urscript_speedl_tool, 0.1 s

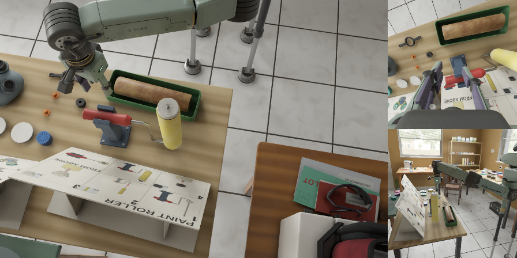R -233 816 406, 1 100 1, 90 0 -45, 44. Base. Camera 1790, 1 94 34, 100 -1 0

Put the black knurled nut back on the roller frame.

speedl(in_tool([0.009, -0.179, 0.153, 0.02, -0.01, -0.71]), a=5)
rq_move(162)
set_base([0.000, 0.000, 0.00])
